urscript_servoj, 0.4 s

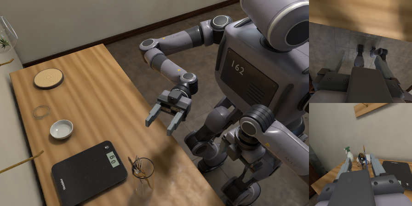R joints 73 26 -78 120 -10 -60 81, 507 25 222, 86 51 6, 51 -86 -3, 58. L joints 95 49 -76 123 103 -103 77, 345 194 120, 0 0 -100, 0 -100 0, 94. Torso joints 257. Camera 727 379 787, -33 -58 -75, -86 50 0
servoj([1.2660, 0.4553, -1.3638, 2.0929, -0.1662, -1.0523, 1.4143]) # right
rq_move(98) # right
servoj([1.6502, 0.8484, -1.3209, 2.1510, 1.7891, -1.7976, 1.3353]) # left
rq_move(0) # left
set_torso([0.257])

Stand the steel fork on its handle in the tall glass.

servoj([1.2579, 0.4774, -1.3595, 2.1083, -0.1663, -1.0436, 1.4125]) # right
rq_move(0) # right
servoj([1.6504, 0.8475, -1.3213, 2.1510, 1.7888, -1.7980, 1.3360]) # left
